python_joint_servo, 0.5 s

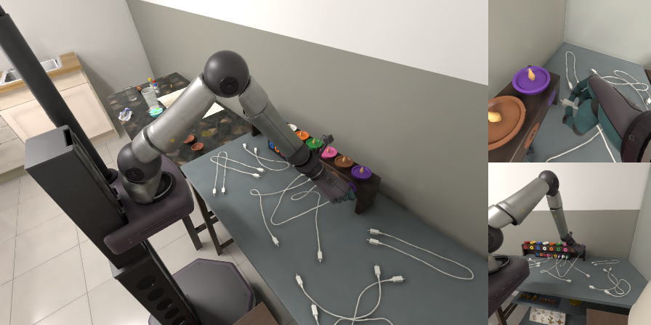R joints 32 53 11 98 68 -31 -6, 584 -295 100, 46 1 -89, 1 -100 -1, 2, tips 17 35 106, 19 58 108, 7 45 62, -10 43 56, -22 42 51. Torso joints 776. Base. Camera 46 -650 801, 35 67 -65, 82 -55 -13
arm.servo_j([0.557, 0.931, 0.185, 1.702, 1.193, -0.543, -0.103])
arm.gripper.move(0.002)
arm.move_thumb(0.017, 0.035, 0.106)
arm.move_index(0.019, 0.058, 0.108)
arm.move_middle(0.007, 0.045, 0.062)
arm.move_ring(-0.010, 0.043, 0.056)
arm.move_little(-0.022, 0.042, 0.051)
torso.move(0.776)
base.move(0.000, 0.000, 0.000)

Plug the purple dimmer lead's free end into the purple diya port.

arm.servo_j([0.537, 0.949, 0.173, 1.637, 1.278, -0.512, -0.231])
arm.gripper.move(0.000)
arm.move_thumb(0.021, 0.058, 0.090)
arm.move_index(0.023, 0.035, 0.091)
arm.move_middle(0.007, 0.044, 0.063)
arm.move_ring(-0.010, 0.044, 0.056)
